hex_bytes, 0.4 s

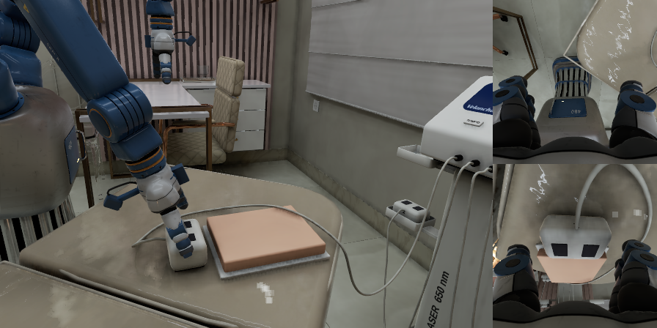R -113 309 533, 33 93 14, -30 -4 95, 115, tips 0 -72 116, 15 70 117, -15 70 117. L -227 94 976, 0 100 0, 30 0 -95, 115, tips 0 72 116, 15 -71 117, -15 -71 117. Camera 1061, 1 34 94, 100 -3 0

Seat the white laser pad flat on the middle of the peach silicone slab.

7F7802915800800800000800800800800800800800800800800800800800800800000800800800800800800800800800
